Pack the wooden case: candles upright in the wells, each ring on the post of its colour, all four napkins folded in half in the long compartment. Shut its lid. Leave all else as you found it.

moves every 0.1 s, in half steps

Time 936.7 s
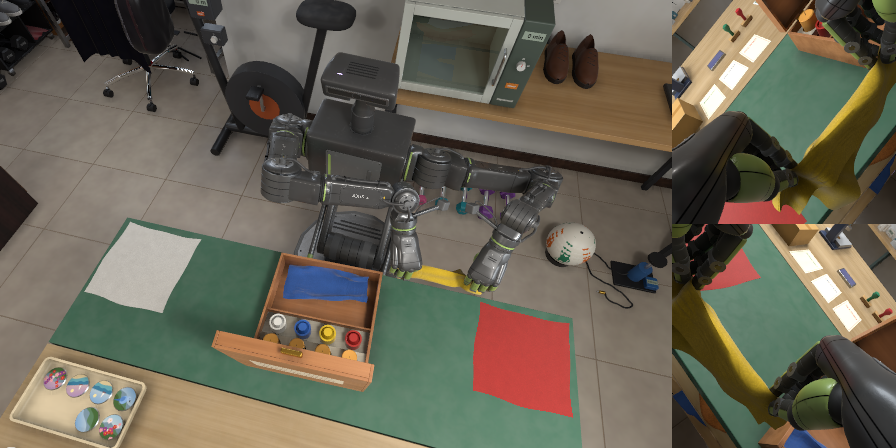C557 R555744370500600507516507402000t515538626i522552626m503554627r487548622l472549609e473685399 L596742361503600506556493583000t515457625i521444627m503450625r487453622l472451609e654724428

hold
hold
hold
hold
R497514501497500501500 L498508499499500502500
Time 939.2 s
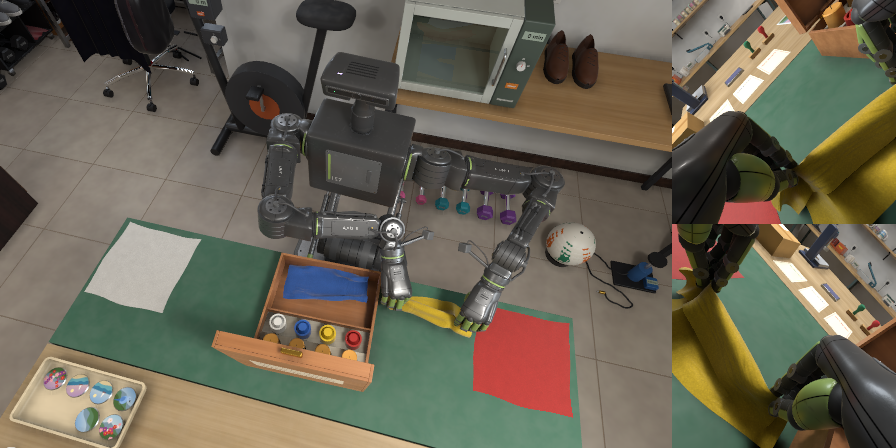C557 R551764355503599484516484403000t514538626i522551626m503554627r487548622l472549609e468713392 L591762339490599487555516582000t515457625i521444627m503450625r487453622l472451609e654724426

R494504482e501524498 L493510481499500502500
R494504482497500501500e498526499 L493508484
R493504484e498524499 L496510484
R495500485498500499500e500512500 L495508485
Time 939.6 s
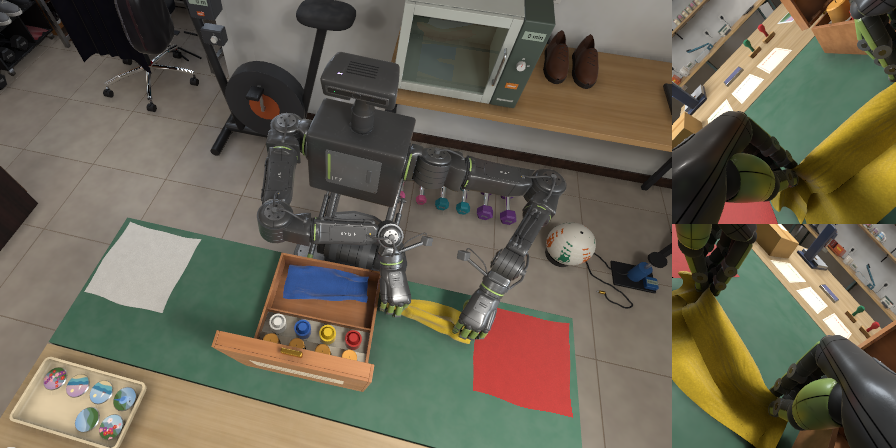C557 R551766351503599483516483403000t514538626i522551626m503554627r487548622l472549609e467718392 L590765335490599486555517582000t515457625i521444627m503450625r487453622l472451609e653722422

R494500487 L494504487
R495500492 L497502493
hold
hold
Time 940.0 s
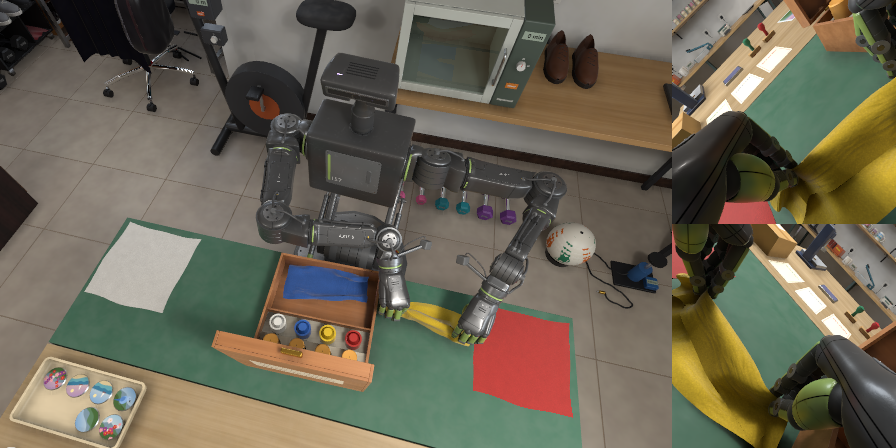C557 R550766349503598483516482403000t514538626i522551626m503554627r487548622l472549609e467719392 L589766333490599486555517582000t515457625i521444627m503450625r487453622l472451609e653722420

hold
hold
hold
R501498503
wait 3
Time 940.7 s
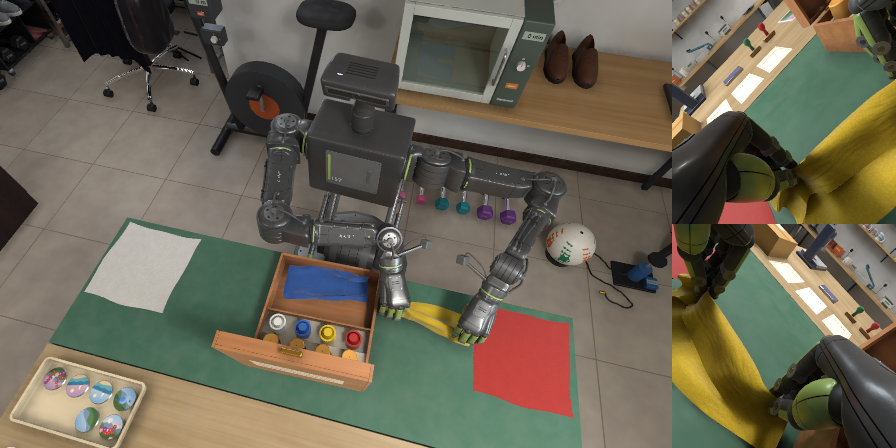C557 R550766349503598483516482403000t514538626i522551626m503554627r487548622l472549609e467719392 L589766333490599486555517582000t515457625i521444627m503450625r487453622l472451609e653722421

R499506502502500501500 L497506501
R499512502504500500500 L497514501501500498500
R498512503504500500500 L499514502504500498500
R500510504504500500500 L500510504505500496500
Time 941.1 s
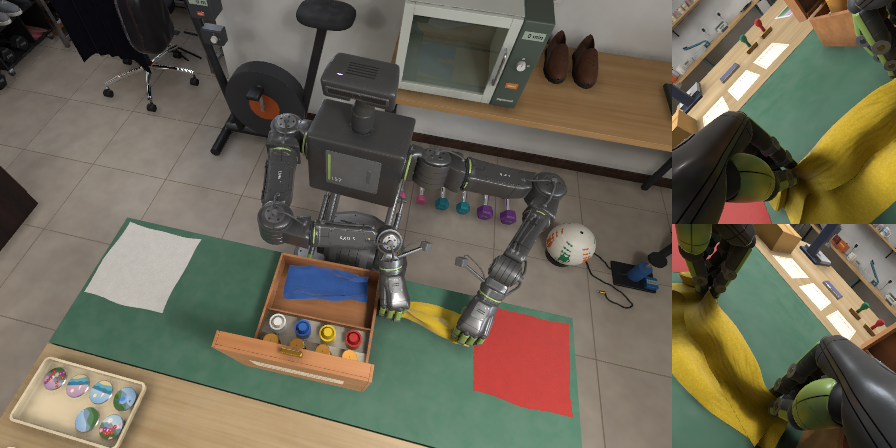C557 R550768350503599485516485402000t514538626i522551626m503554627r487548622l472549609e467720392 L589769334491599488555515582000t515457625i521444627m503450625r487453622l472451609e652722420

R499506506504500500500 L500508507
R500504507504500500500 L499504509504500498500
R501502510504500500500 L502502513504500498500
R502502513504500500500 L501500514504500498500
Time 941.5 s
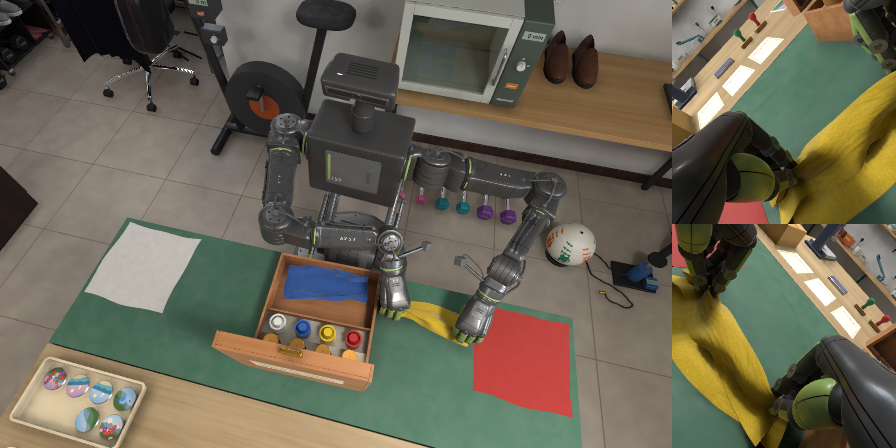C557 R551769351502599489516489402000t514538626i522551626m503554627r487548622l472549609e468721392 L590770336493599491556512582000t515457625i521444627m503450625r487453622l472451609e652722420

R501500510 L500500512
R500500504
L499498502
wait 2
Rt505538482i497481491m502489494r500501500l500501500 Lt504467483i498522490m502508495r500499500l500499501
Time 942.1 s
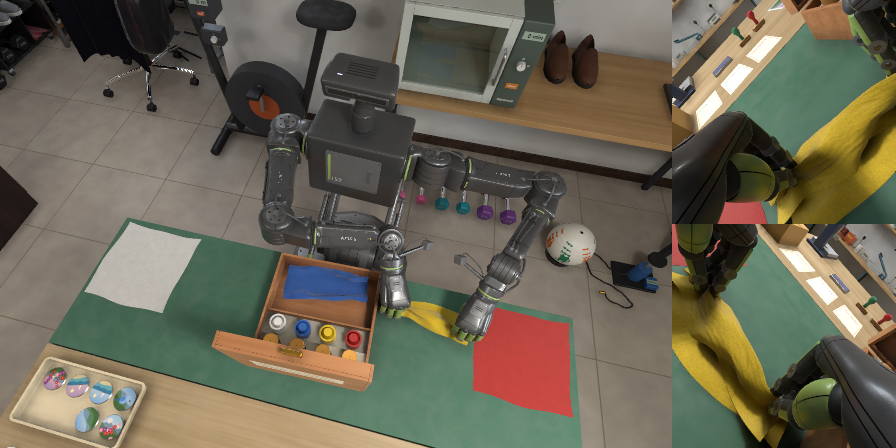C557 R551769352502599490516489402000t514538626i522551626m503554627r487548622l472549609e468721392 L590770337493599491556511582000t515457625i521444627m503450625r487453622l472451609e653722421

Rt503521491i498493497m501499497r500508500l498506501 Lt502484492i500507497m501498498r500492500l499492502
Rt501496498i499511500m501511500r499515500l499516501 Lt499509499i499493499m500486501r499482501l498483501
Rt501483499i499518499m501512499r500517500l500522500 Lt498520500i499486499m500482501r499479501l500478500
Rt501481499i500517499m501514499r501512500l502517499 Lt499525500i498484499m500485500r501487500l501486499
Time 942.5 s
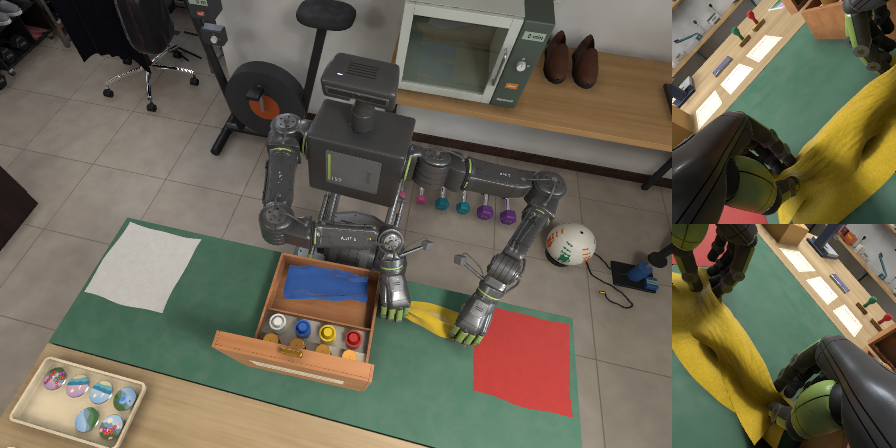C557 R551770352502599490516489402019t515530624i521564626m504565626r487563622l471568610e468721392 L590770337493599491555511582018t515468624i522435626m504435626r487434623l471432610e653722421

Ri500513499m500510499r501509500 Lt499517500i499490499m500490499r501492499l501493499
Rt500495500i500504500m500505500r500507500l501504500 Lt500506500m500495500r501496499l501496499
Rt500500501
Rl500501500 Ll501498500
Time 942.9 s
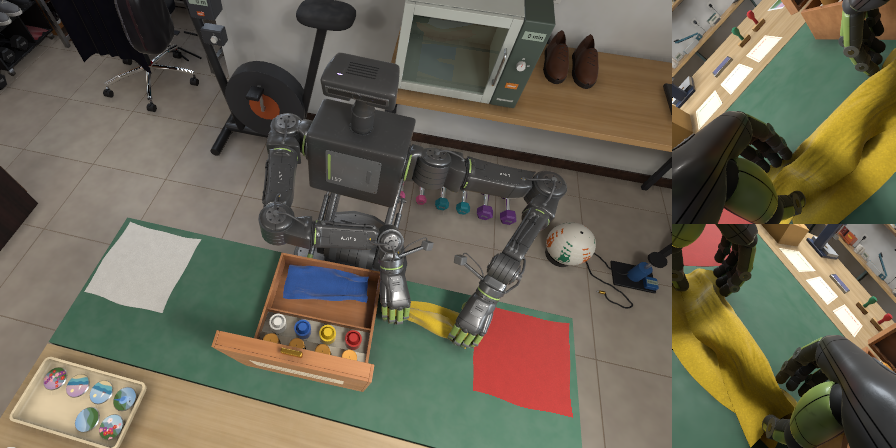C557 R551770352502599490516489402035t515521625i521572625m504572625r487571622l472574610e468721392 L590770337493599491556511582035t515478624i521428625m504429625r488429622l472426609e653722421

Rt500501500 Lt500499500
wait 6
R498494503 L499494502501500498500
R500484504502500501500 L500484504
R500476504 L499476509501500498500
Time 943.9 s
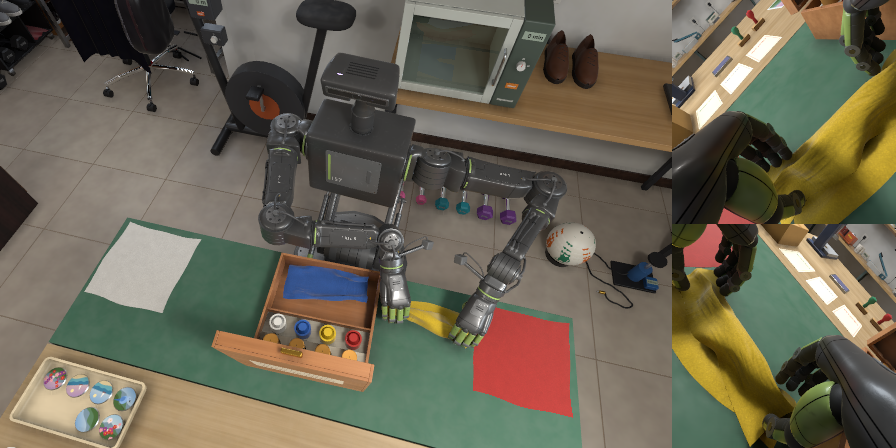C557 R551768352502599490516490402034t515522624i521571625m504572625r487572622l472574609e468720392 L590769337494599492556510582035t515478624i521428625m504428626r488429622l472426609e653722421

R499474506503500499500 L499474509503500499500
R499474506503500499500 L499472509504500498500i500501500
R500474504504500500500 L500472507
R501478505 L499476506501500498500
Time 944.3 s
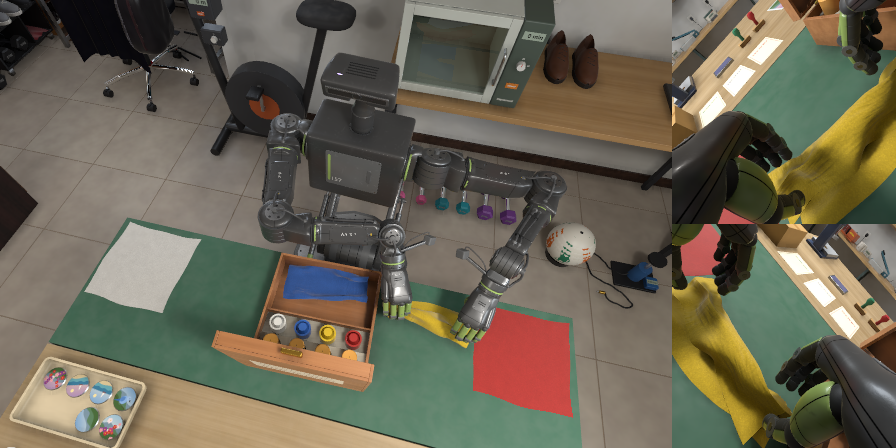C557 R551763353502600493516492402034t515522624i521571625m504572625r487572622l472574609e468718392 L590763339495600494556508583034t515478624i521429625m504428626r488429622l472426609e653722421

R500488504
hold
hold
L499498502
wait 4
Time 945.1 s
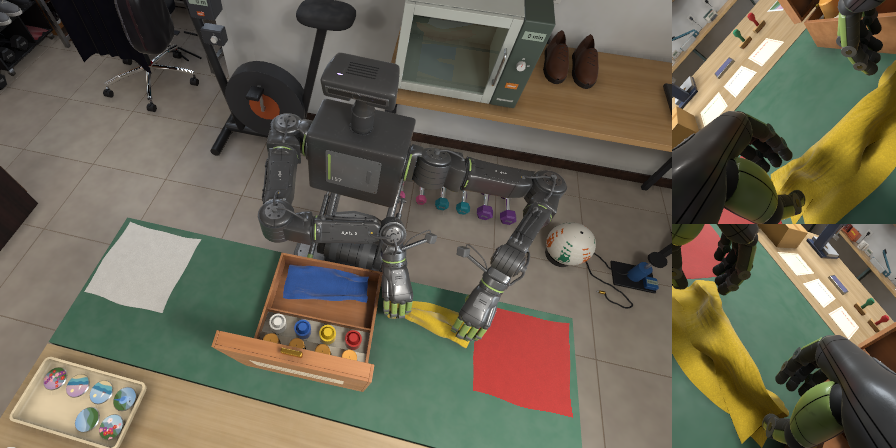C557 R551762354502600493516493402034t515522624i521571625m504572625r487572622l472574609e469717392 L590762339495600494556508583034t515478624i521429625m504428626r488429622l472426609e653722421

R495494501500498500500t500497500i500503500m500503500r500503500l500503500 L491498506t500510500i500490500m500491500r500490500l500490500
R491488504498494499500 L483498513499502502500t500512500i500488500m500488500r500488500l500488500
R489484507498490499500 L474498519495504504500
R487484506497488501500e480484502 L470500522492504505500
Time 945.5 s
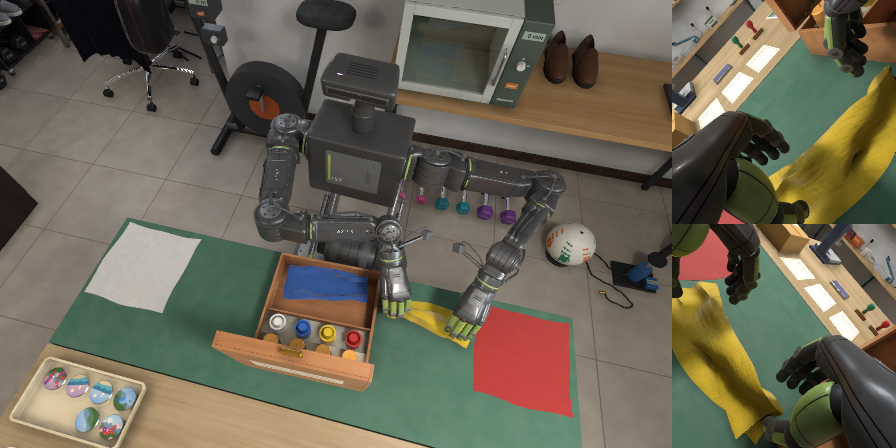C557 R550760354503600492521492403040t515520624i521574625m504575625r487575622l472577609e466716392 L587762342493599492557511582056t515489624i521418625m504417626r488417622l472414609e653722422

R487482506497486501500e477484503 L469500523493502503500
R487482506498486499500 L469500521495502504500r500499500
R486482508498488499500 L469500521495504504500
R484484507498488499500 L469502521494504506500
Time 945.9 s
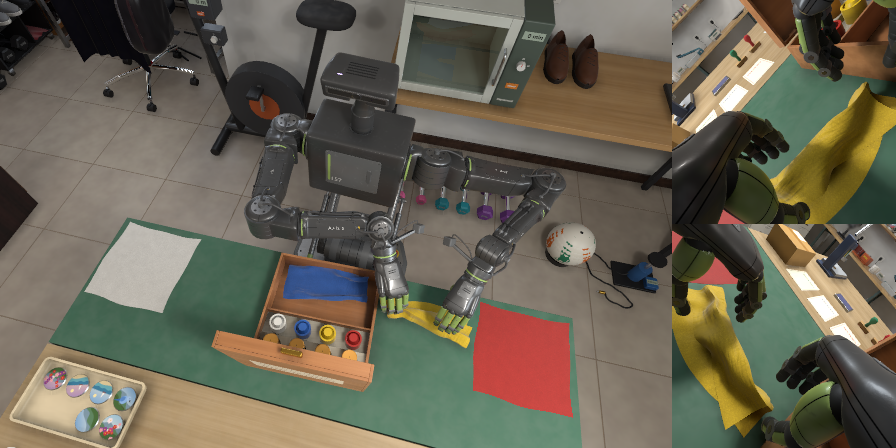C557 R547756355504600491531490405040t515519624i521574625m504575625r487575622l472577609e461714392 L580763346490599488558516580058t515490624i521417625m504417626r488416622l472414609e653722424

R484484507498486499500e476488504 L468506518491502506500
R485484505497486498500e475480506 L468510514491502506500e500506504
R484484507496488500500e475478506 L468514511491500506500e498508496
R484486507497488501500e477480507 L470516507491500506500
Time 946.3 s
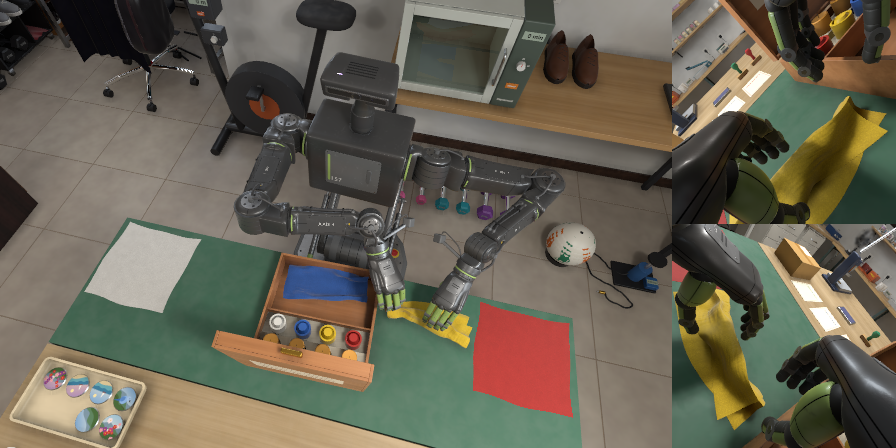C557 R544753356505599489540487409040t515519624i521574625m504575625r487575622l472577609e455711394 L573765348485597481558524578058t515490624i521417625m504417626r488416622l472414609e653723424

R484486507498488499500e477486507 L473516507491500506500
R485488505498490499500 L481514505492500505500
R488490504498492499500 L486512503492500505500
R491492504498494499500 L493510500495500504500
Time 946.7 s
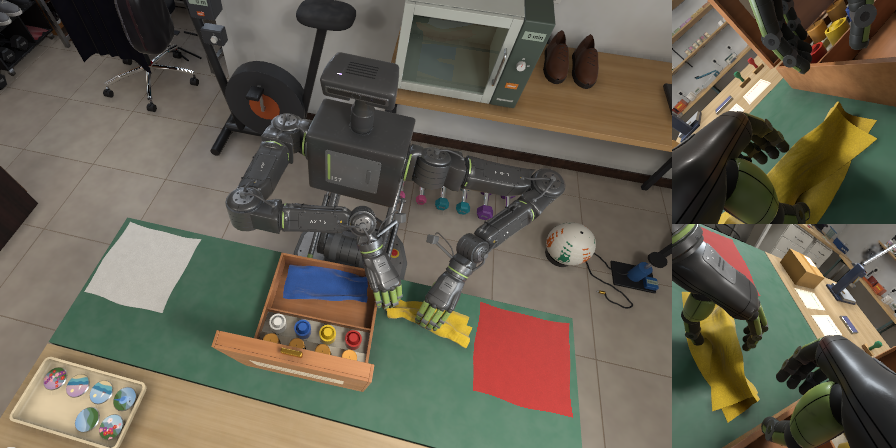C557 R541751357507599488546486412040t515519624i521574625m504575625r487575622l472577609e450709395 L569769349481595476557530576058t515490624i521417625m504417626r488416622l472414609e653723424

L497506501
hold
R499498502
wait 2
L497498498
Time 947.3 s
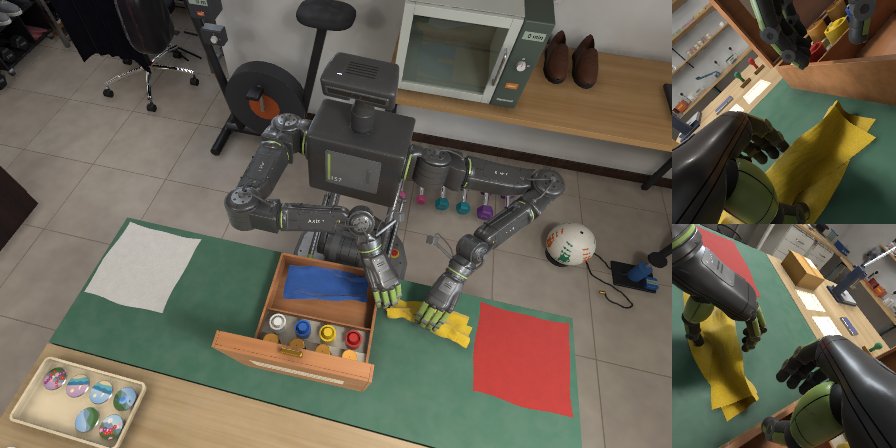C557 R541751357507599488547486413040t515519624i521574625m504575625r487575622l472577609e449709395 L569769349481595476557531576058t515490624i521417625m504417626r488416622l472414609e653723424

L493498496
L491498492
L492498490
L493498489
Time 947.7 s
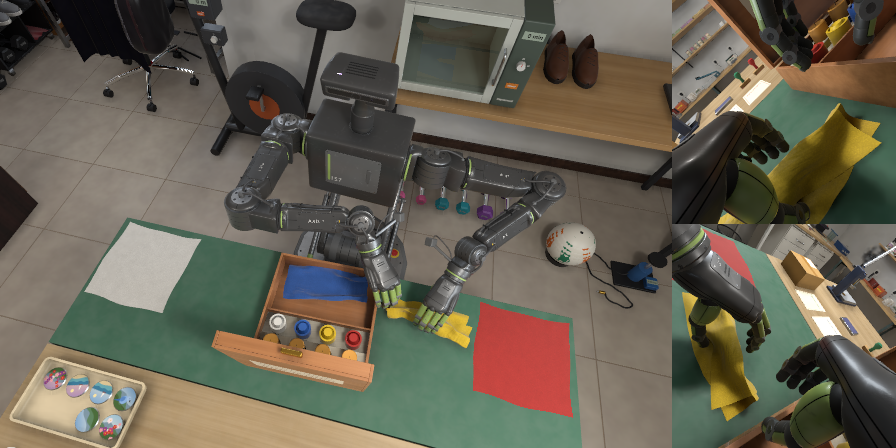C557 R541751357507599488547486413040t515519624i521574625m504575625r487575622l472577609e449709395 L568769347481595476557530576058t515490624i521417625m504417626r488416622l472414609e653723421

L493498489
L494498487
L494498487t500499500
L493498489
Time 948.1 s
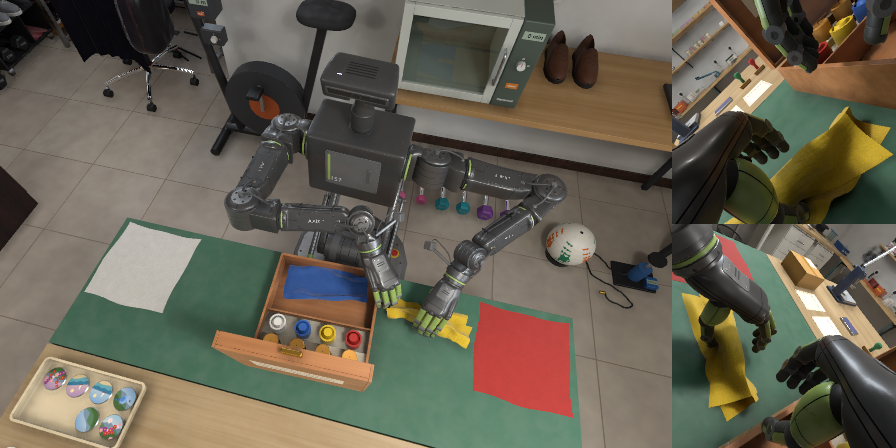C557 R541751357507599488547486413040t515519624i521574625m504575625r487575622l472577609e449709395 L567769344481595476557530576058t515490624i521417625m504417626r488416622l472414609e652722418

L495496490
L497496493
L498496496
hold
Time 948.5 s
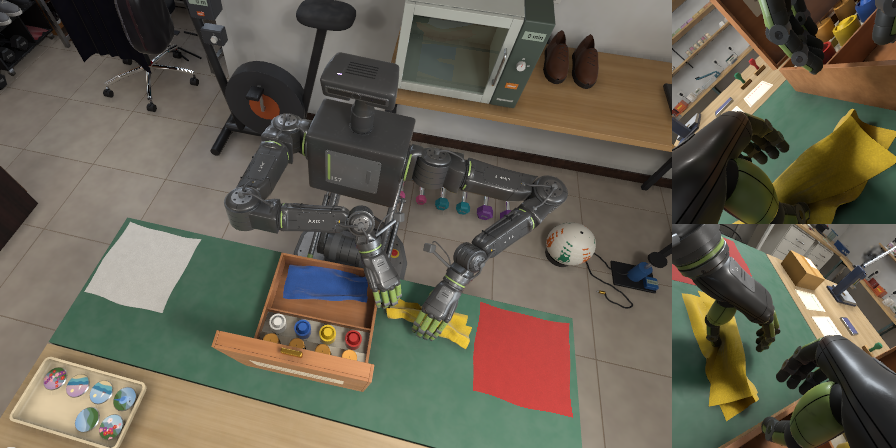C557 R541751357507599488547486413040t515519624i521574625m504575625r487575622l472577609e449709395 L567769342481595476557531576058t515490624i521417625m504417626r488416622l472414609e651721416

L497498501
hold
hold
R507500500498500499500t500494500i500505500m500505500r500506500l500506500 L505488508
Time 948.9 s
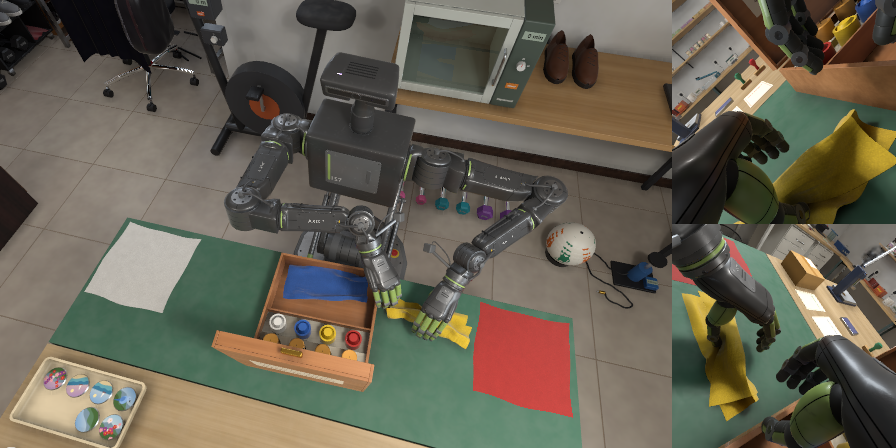C557 R541751357507599487547486413040t515519624i521575625m504575625r487575622l472577609e449709395 L566769342481595476557531576058t515490624i521417625m504417626r488416622l472414609e651721416

R518504497497502498500t500491500i500509500m500509500r500509500l501507500 L512478514
R529508499497504498500 L525474508497500501500
R533510496497506498500l500504500 L536476498
R534510497495506497500 L542476488500500500500
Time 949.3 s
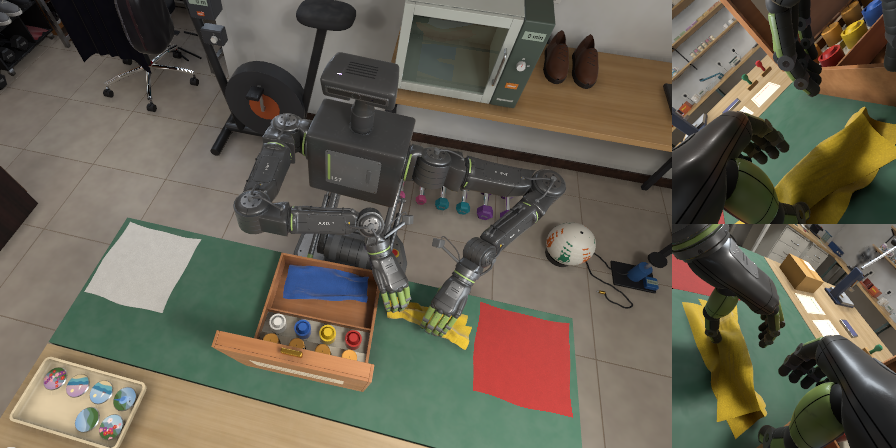C557 R548753356508599485544483412057t515511624i521583625m504583625r487583622l473585609e454710394 L573764343481595475557532576058t515490624i521417625m504417626r488416622l472414609e653723423

R533510496495506497500 L544478485
R531512495495504497500 L544484482
R530514497495504497500 L544492482
R520522498494502499500 L543500479e502508515
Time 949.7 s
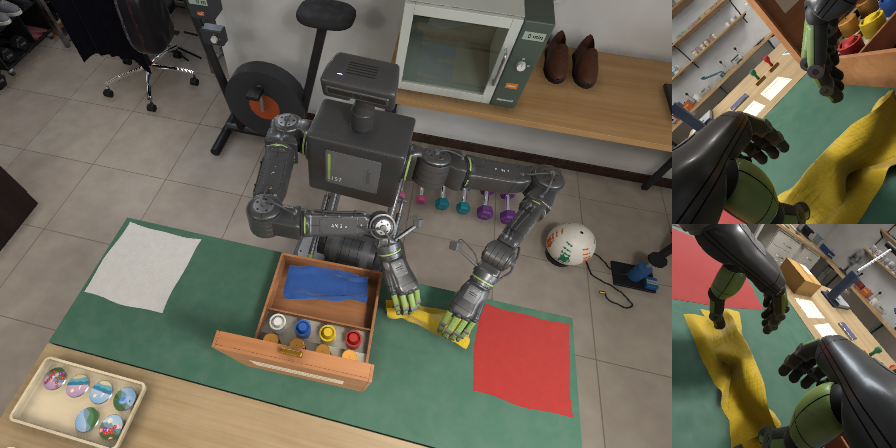C557 R555756355509598481540479411058t515511624i521583625m504583625r487584622l472586609e461713392 L583761339481595475557531576058t515490624i521417625m504417626r488416622l472414609e654723427

R507530500494502499500 L543506479e502512513
R501536498495500497500 L544510478e500506507
R500536500495500497500e501536498 L543512479
R500534500495500497500e503548499 L534516483e499506502
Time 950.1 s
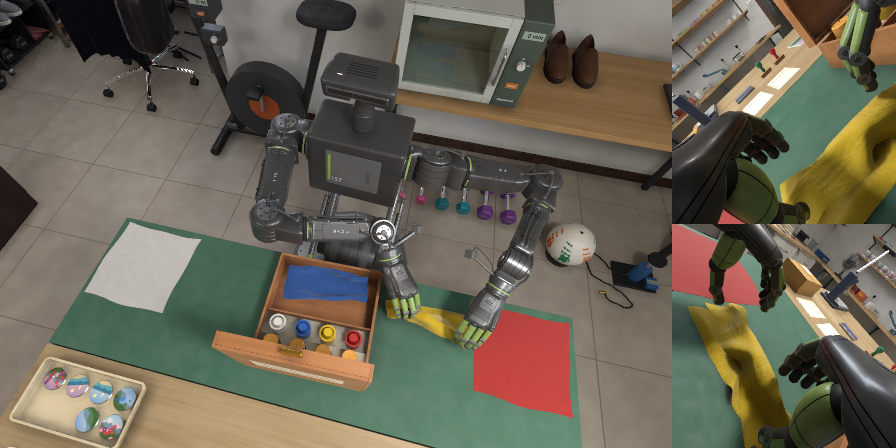C557 R556764355511597477540475412058t515511624i521583625m504583625r487584622l472586609e463718392 L593764334481595475557531576058t515490624i521417625m504417626r488416622l472414609e654725429

R500532500497500498500e502544501 L523520488e500498500
R501522498497500498500e506532501 L510522495
R500518500e503530502 L503522499
R499508502498500499500 L500512500
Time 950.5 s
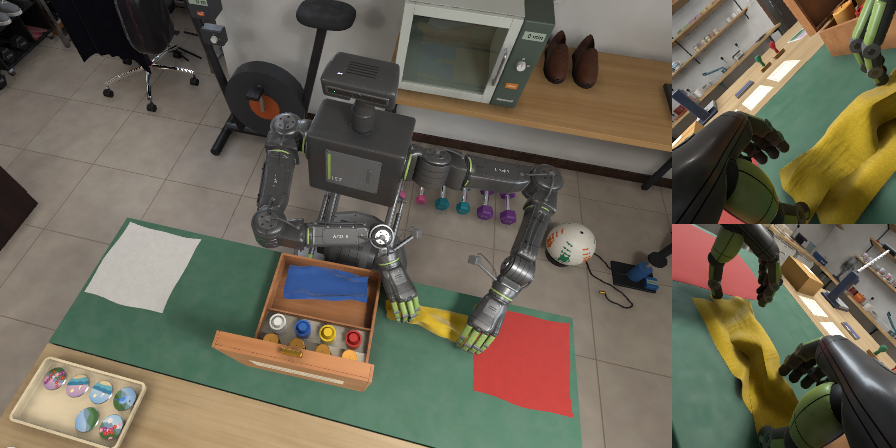C557 R556769355512596475539473412058t515511624i521583625m504583625r487584622l472586609e463726392 L595769333481595475557531576058t515490624i521417625m504417626r488416622l472414609e654724429

hold
hold
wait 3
R498498499 L496496500
hold
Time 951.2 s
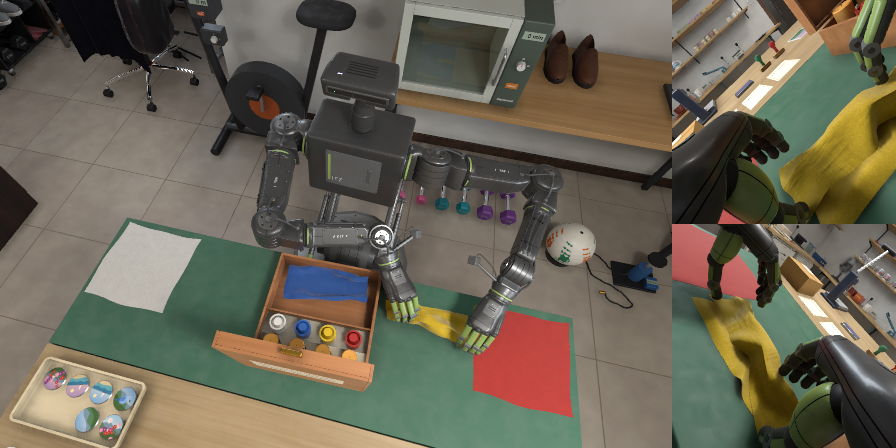C557 R556769354512596475539472412058t515511624i521583625m504583625r487584622l472586609e462727392 L595769333481595475557531576058t515490624i521417625m504417626r488416622l472414609e654724428

L497498501
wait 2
R499500502 L499500502
R497502501 L499502502
L497502501
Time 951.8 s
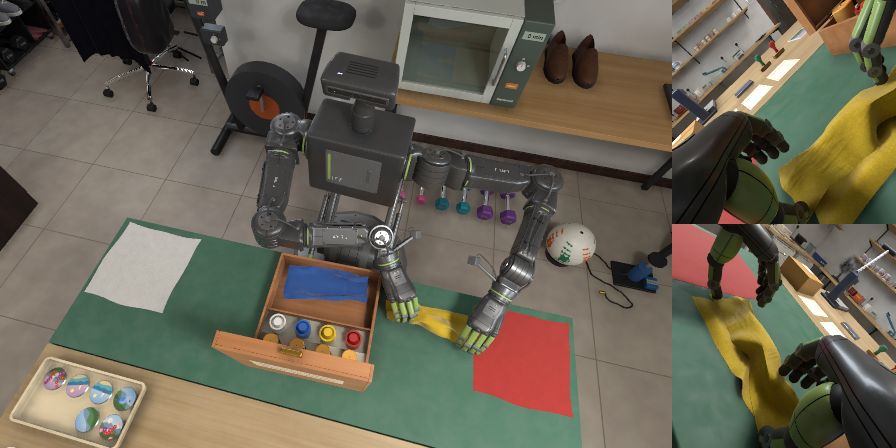C557 R556770354512596475539472412058t515511624i521583625m504583625r487584622l472586609e462727392 L595769333481595475557531576057t515489624i521417625m504417626r488416622l472414609e654724428

L497502501t500501500
Lt500501500
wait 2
R499498502 L500502504
R500500504 L502502508
R500498507 L504502512
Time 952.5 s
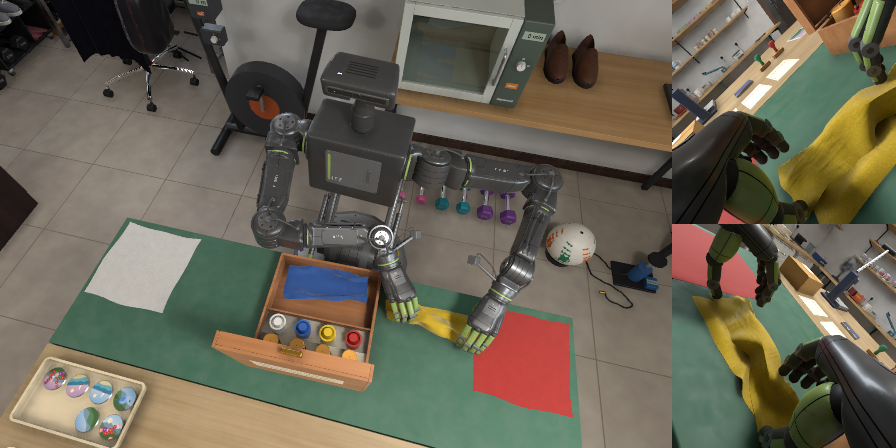C557 R556770355512596475539472412058t515511624i521583625m504583625r487584622l472586609e462727392 L595769333481595475557531576055t515487624i521417625m504417626r488416622l472414609e654724429

R499498509 L506500518t500504500
R498498511 L506500520
R497498510 L506500520t500506501
R497498510 L505500522
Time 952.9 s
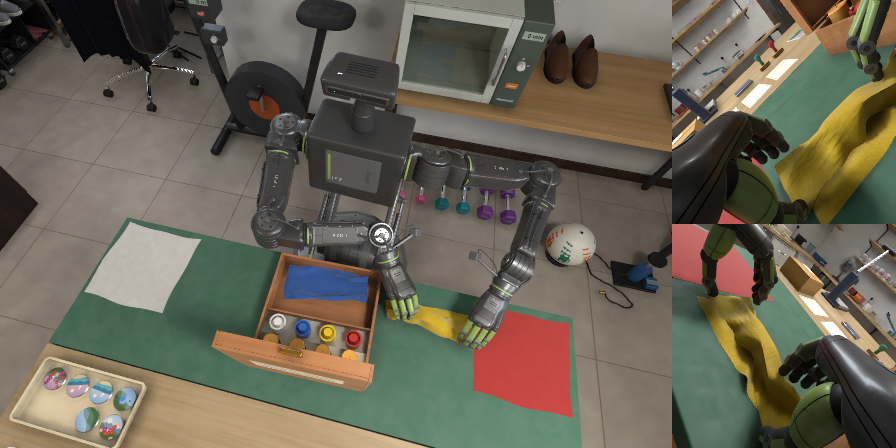C557 R556770356512596475539472412058t515511624i521583625m504583625r487584622l472586609e462728393 L597769337481595475557531576055t515487624i521417625m504417626r488416622l472414609e654725433

R498498511 L505502522t500506500
R498500511 L504502524t501507500
R498500511e506516501 L504502524
R499498509e501524503 L504502521t501508500
